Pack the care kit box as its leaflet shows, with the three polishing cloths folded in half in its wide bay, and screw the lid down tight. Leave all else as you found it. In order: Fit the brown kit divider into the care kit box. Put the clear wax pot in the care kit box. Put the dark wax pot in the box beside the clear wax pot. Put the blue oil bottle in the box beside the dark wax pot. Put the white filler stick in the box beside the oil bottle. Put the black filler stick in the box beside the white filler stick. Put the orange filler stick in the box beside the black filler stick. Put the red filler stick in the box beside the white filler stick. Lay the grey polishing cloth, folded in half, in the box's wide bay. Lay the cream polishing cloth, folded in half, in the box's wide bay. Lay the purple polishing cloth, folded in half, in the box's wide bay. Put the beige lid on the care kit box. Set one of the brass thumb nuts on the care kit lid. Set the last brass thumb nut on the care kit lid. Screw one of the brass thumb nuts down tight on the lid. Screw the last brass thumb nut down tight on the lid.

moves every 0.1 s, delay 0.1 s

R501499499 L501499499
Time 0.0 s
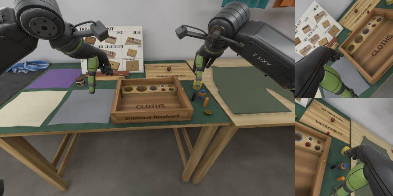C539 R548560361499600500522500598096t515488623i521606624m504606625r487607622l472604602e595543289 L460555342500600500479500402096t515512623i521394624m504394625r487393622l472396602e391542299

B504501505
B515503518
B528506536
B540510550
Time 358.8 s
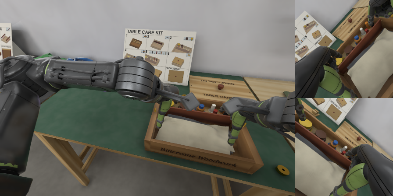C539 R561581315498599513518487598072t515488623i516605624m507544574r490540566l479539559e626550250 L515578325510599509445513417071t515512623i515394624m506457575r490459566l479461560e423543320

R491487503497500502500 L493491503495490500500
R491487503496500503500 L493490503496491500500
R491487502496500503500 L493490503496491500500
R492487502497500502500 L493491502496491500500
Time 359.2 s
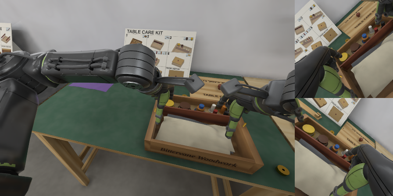C539 R557576316494600507518494598072t515488623i516605624m507544574r490540566l479539559e623547255 L512574327510599503457507410071t515512623i515394624m506457575r490459566l479461560e423541320

R493488502497500502500 L494492502496492500500
R493490502 L495493502497493500500
R494492501498500501500 L495494501497494500500
R496494500 L496495500498496500500
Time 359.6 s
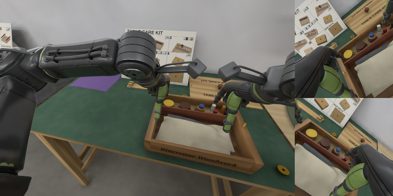C539 R554571318491600504518498598072t515488623i516605624m507544574r490540566l479539559e621544258 L510571328510600498469501405071t515512623i515394624m506457575r490459566l479461560e423539319

R497495500499500501500 L497496500499498500500
hold
hold
hold
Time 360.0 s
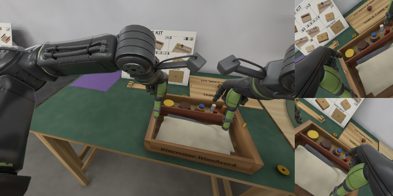C539 R553570318490599502518500598072t515488623i516605624m507544574r490540566l479539559e620543259 L509570328510599497471500404071t515512623i515394624m506457575r490459566l479461560e423538319

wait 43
B500501500
B501506500
B502515500
B503525500
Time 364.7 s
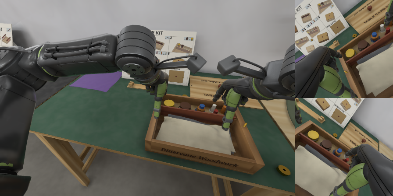C539 R552570318490599502518500598072t515488623i516605624m507544574r490540566l479539559e619543260 L508570328509600497471500404071t515512623i515394624m506457575r490459566l479461560e423538319

B504534500
B505542499
B505550499
B506556499
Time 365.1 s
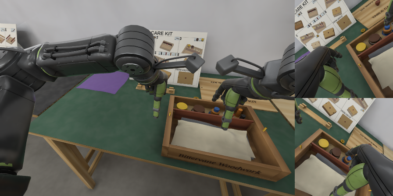C539 R549567318490599502518500598072t515488623i516605624m507544574r490540566l479539559e619540260 L505567328510599497472500404071t515512623i515394624m506457575r490459566l479461560e422535318

B507560500
B508563500
B508566499
B508567499
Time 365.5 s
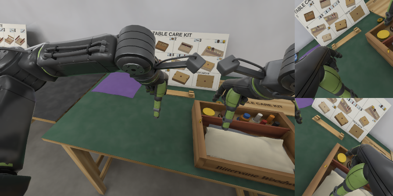C539 R551566319490599502517500599072t515488623i516605624m507544574r490540566l479539559e622539261 L507566329510599497473500404071t515512623i515394624m506457575r490459566l479461560e425534317

B507566499
B507563499
B507561499
B507556500
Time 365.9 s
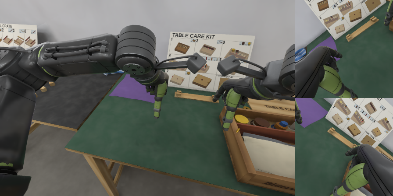C539 R553571321490599502518500598072t515488623i516605624m507544574r490540566l479539559e624544262 L509571332510599497472500404071t515512623i515394624m506457575r490459566l479461560e427539321

B506550500
B505542500
B504534499
B503526499
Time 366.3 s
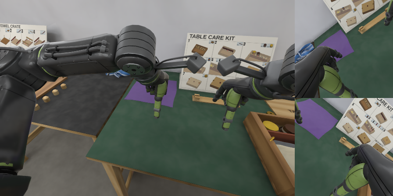C540 R555566319490600502517500598072t515488623i516605624m507544574r490540566l479539559e624539260 L510566329510599497472500404071t515512623i515394624m506457575r490459566l479461560e427534318

L503499498500500500500 B502517500
R501499499 L501499499
hold
hold
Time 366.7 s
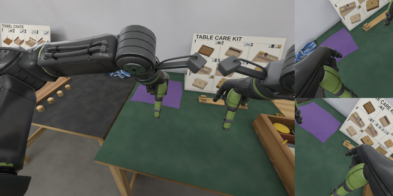C539 R555564316490600502517500599072t515488623i516605624m507544574r490540566l479539559e624538259 L511565326510599497473500404071t515512623i515394624m506457575r490459566l479461560e426533316

hold
hold
hold
hold
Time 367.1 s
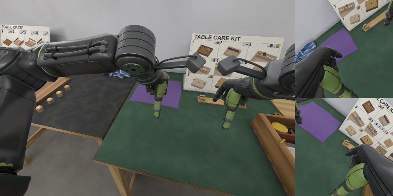C538 R554565317490599502517500598072t515488623i516605624m507544574r490540566l479539559e622539260 L510566327510599497472500404071t515512623i515394624m506457575r490459566l479461560e424533317

hold
hold
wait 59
R498499503t500504501i500496501 L498499503t501496501i500504501
R496500507t499513501i499484501 L496500507t501484502i500517502
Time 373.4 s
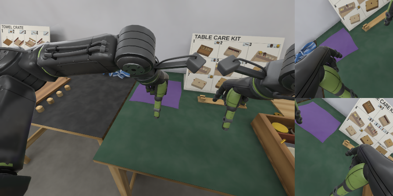C539 R555564317490599502517500599071t515488623i516605624m507544574r490540566l479539559e622538259 L510565327510599497473500404071t515512623i515395624m506457575r490459566l479461560e425533316

R493501512t499514501i499484501 L494501513t500484501
R492501517t500512500i500487500 L492501518t500487500i500513500
R490501522t500506499i500488500 L490501522t500491500i500510500
R488501525t500504498i500494500 L489501526t500497500i499500500
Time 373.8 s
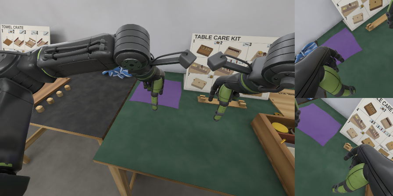C539 R552565324490599502517500599047t515504625i515588625m507544574r490540566l479539559e619538264 L508565333510599497473499404045t515495624i515412625m506457575r490459566l479461560e422535316

R487502527t500511500i500494500 L489501528t500490500i500508500m500500499r500500499l500500499
R488502527t500504500i500497500 L489502528t500496500i500504500r499500500l501500500
R488502527t501511500i501487499m500500498r500500499l500500499 L488502528500499500500i500503500l501500500
R488501527t500503500i500498500m500500501r500500501l500500501 L488501527t500498500i500502500r500500501l500500501
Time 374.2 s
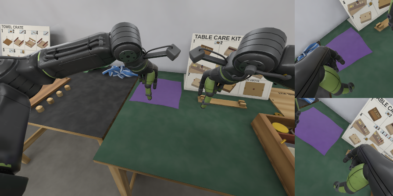C539 R546566336490599501517500599036t515510624i515580625m507544574r490540566l479539559e613538272 L503567346510599496473499404034t515487625i515419626m506457574r490460565l479461559e418538315

R488501527t500503500m500500501 L489501528t500491499i500511499m500500499r500500499l500500499
R488502527t500501500 L489501528t500498500i500503500m500500501r500500501l500499500e497502499
R488502527 L489502527t501491499i501509499m500500499r500500499l500500499
R488501527501499500500 L489501527t500503500i500496500m500500501r500500501l500500501
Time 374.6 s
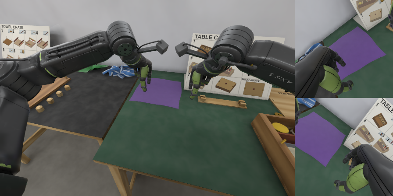C539 R541568348490599501517501599031t515515624i515578625m507544574r490540566l478539560e605538280 L498567359510599496473499404027t515483624i515425625m506457574r490460566l479461559e416540314

R488502527 L490502528
R489503527 L491503528i499494500
R491505527 L492506527
R493508527 L493508527
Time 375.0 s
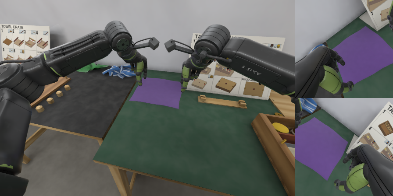C539 R536569361490599501516500599031t515515624i515578625m507544574r490540566l478539560e595539286 L493569371510599496473499404030t515485624i515422625m506457574r490460566l478461560e417542315

R495511526 L494510526501499501500
R496512526 L496512526
R498514525 L498515525
R499516523 L499517524500500500500e511505504
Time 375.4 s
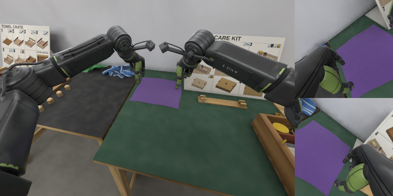C539 R533574373490599501516500599031t515515624i515578625m507544574r490540566l478539560e587541291 L490575383510599496474499404031t515485624i515421625m506457574r490460566l478461560e420545316

R500515521 L500515521
R501514518 L500513518
R501512515 L500512515
R501508512 L500508512
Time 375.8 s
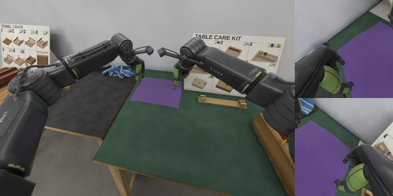C539 R535589382490599501517500599031t515515624i515578625m507544574r490540566l478539560e580552294 L492589393510599495472498404031t515485624i515421625m506457574r490460566l478461560e427555320

R501506508 L501505508
R501504504 L501504504
L501501501
R500499500
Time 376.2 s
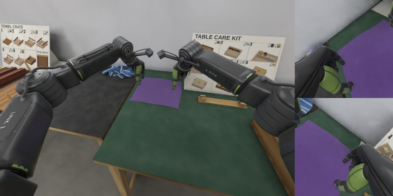C539 R535591386490599502517500598031t515515624i515578625m507544574r490540566l478539560e576554295 L492592397510599496472498404031t515485624i515421625m506457574r490460566l478461560e430556320

hold
hold
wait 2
R502498498
R503498497 L502498498
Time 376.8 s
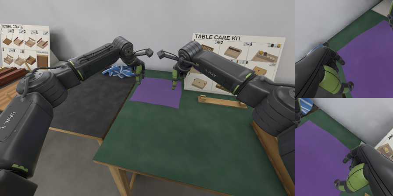C539 R535591386490599502517500598031t515515624i515578625m507544574r490540566l478539560e576554295 L492592397510599496472499404031t515485624i515421625m506457574r490460566l479461560e430556321

hold
hold
hold
R501502499 L501501499
R501505499 L502504499
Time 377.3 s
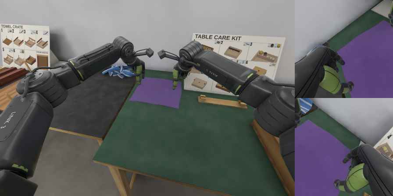C539 R536591386490599502517500598031t515515624i515578625m507544574r490540566l478539560e577554295 L493591397510599496472499404031t515485624i515421625m506457574r490460566l478461560e430556321

R502508499 L502508500
R502509500 L501510500
R502510500 L501510500
R501511499 L502510500
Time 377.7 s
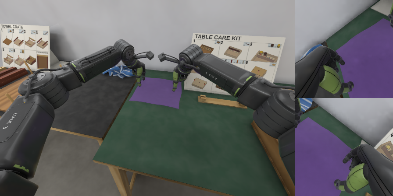C539 R536595386490599502517500598031t515515624i515578625m507544574r490540566l478539560e577555295 L493595397510599496472499404031t515485624i515421625m506457574r490460566l478461560e430558321

R501510499 L502510500
R502510500 L502510499
R502510500 L502509499
R502510499 L502509500
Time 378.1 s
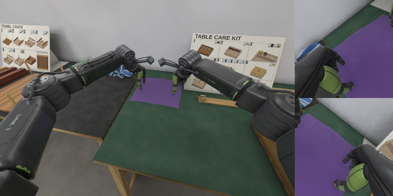C539 R537600386490599502517500598031t515515624i515578625m507544574r490540566l478539560e577558295 L494600398510599496473499404031t515485624i515421625m506457574r490460566l478461560e430561321

R502507499 L501506500501500500500
R501504499 L501504499
L500502499
hold
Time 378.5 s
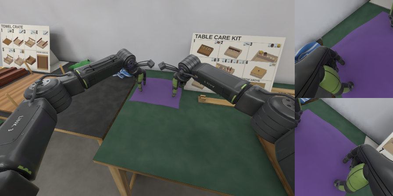C539 R537604387490599502518500598031t515515624i515578625m507544574r490540566l478539560e577560295 L494603398510599496473499404031t515485624i515421625m506457574r490460566l479461560e431562321

hold
R501499499
hold
R500500499 L501499499
R500501498 L501501498
R500502498 L501502498
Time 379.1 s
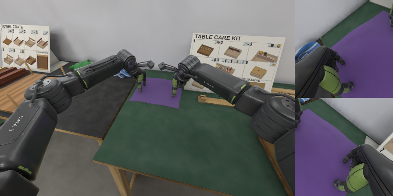C539 R537604387490599502517500598031t515515624i515578625m507544574r490540566l478539560e577560295 L494604398510599496473499404031t515485624i515421625m506457574r490460566l478461560e431563321

R501502499 L501502499
R501502499 L501502499
R500503499
R500503499499500500500
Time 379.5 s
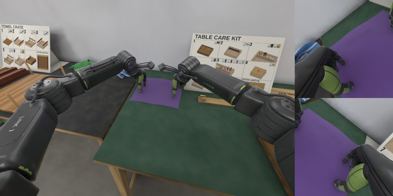C539 R537605387490599502517500598031t515515624i515578625m507544574r490540566l478539560e578561295 L494605398510599497473500404031t515485624i515421625m506457574r490460566l478461560e431563321

L501503499
Li501500501
hold
Rt500499500
hold
Ri500501501
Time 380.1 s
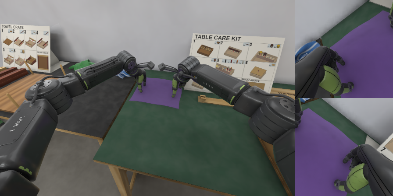C539 R537605387490599502517500598031t515515624i515578625m507544574r490540566l478539560e577561296 L494605399510599497473500404032t515486624i515422626m506457574r490460566l478461560e431563322

hold
Rt500506500i500495500 Lt500494500i500507500
R501504499t500512500i500488500 Lt500488500i500512500
Rt500512500
Rt500502500i501496500l501500499 Lt500496500i501504499
Rt500506499i501488498m500500498r500500498l501500498 Lt500496499i501511498m500500499r500500499l500500499
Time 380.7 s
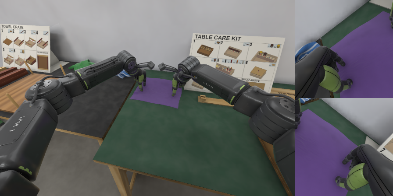C539 R537604388490599503517499599020t515525624i514575626m507544574r490540566l478539560e577561295 L495604399511599498473501404021t515476624i514425627m506457574r490460566l478461560e431563321

Rt501509498i502484497m500500497r500500497l501500497 Lt500492498i502516497m500500497r500500497l501500497
R500503497 L500503497i502516497
Rm500500497r500500497l500500497 Lt501493499m500500497r500500497
R500503496t500504499i501490498m500500497r500500497 Lt500496499i501509498m500500497r500500497l501500497
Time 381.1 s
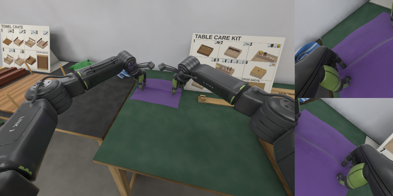C539 R537605387490599502517499598007t516532623i516566625m507544572r490540564l479539557e577561295 L495605399510599497473500404009t515470623i516435624m506457571r490460564l479461557e431563321

R500499499500500500500t499493502i499503501m500500503r500500503l500500503 L500499499500500500500m500500497
Rt499498501i500499500m500500503r500500503l500500503 Lt500497500i500503500m500500497r500500497
Rt500503500i501496499m500500501r499501501l500500501 Li500503500m500500497r500500497l500500498
R501499498t500508498i501492498m500500497r500500497l500500497 Lt500497500m500500497l500500498
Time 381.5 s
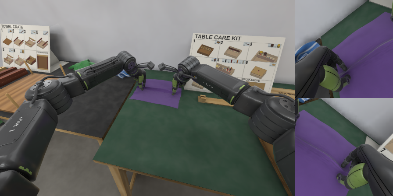C539 R537605387490599502517499598007t516531624i516563625m507543573r491540565l479539559e577561295 L494605399510599497473500404003t515467622i517442623m506457568r490460560l479461555e431563321

Rr500500497 Lt500496499i500503499m500500497r500499497l500500498
Rt499493502i498507502m499500500r500499500l501500500 Li500503500l500499498
Rt499491502m499499503r500500502l500499502 Lt500500501i500500501m500499498
Rr500501503 Lt500503501i500497501m500499500r499498499l500499500
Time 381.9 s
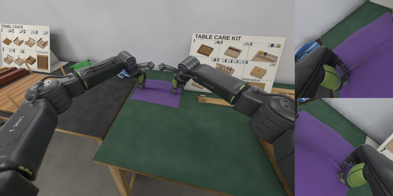C539 R537605387490599502517500598002t515534623i516560624m506543571r490540563l479539557e577561295 L494605398510599497473500404000t516464622i517445623m506457564r490459557l479460552e431563321

Rt500494501m500500502r500500502l500500502 Li500497501m500499502r499499501l500499501
Rt500505500i500496500m500501502r500500502 Lt500498500i500502500m500500504r500500503l500500502
R501500499 Lt501488497i502512496m500500503
R501501499l500500501 L501500499t502479492i503521491m500500501r500500501
